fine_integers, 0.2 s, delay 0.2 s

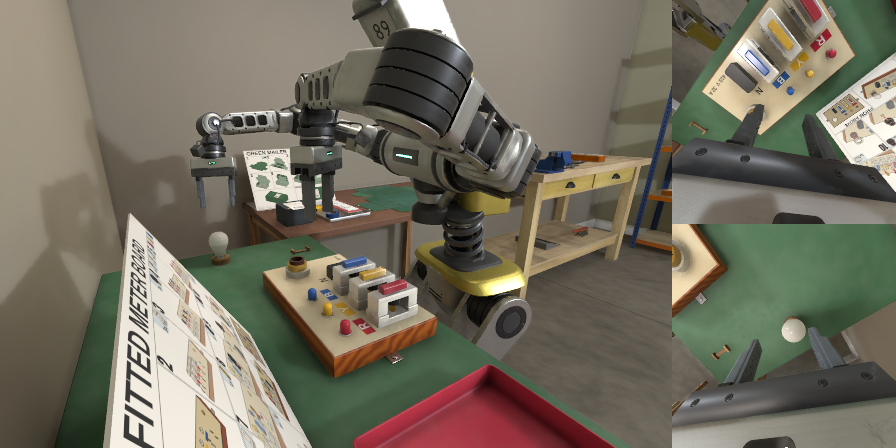R 535 -262 980, 2 20 -98, 99 -13 -1, 66. L 327 76 1026, 0 0 -100, 69 73 0, 55. Base. Camera 462 669 1183, -26 -92 -29, -96 28 -2
53506,-26205,97966,-22498,-19747,-2154,6618,32692,7570,102575,11640,29160,-13,5484,0,0,0

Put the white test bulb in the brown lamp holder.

54814,-27537,92508,-22449,-21757,-63,6618,31081,13653,105834,10881,29520,-2,5484,-17,-7,0
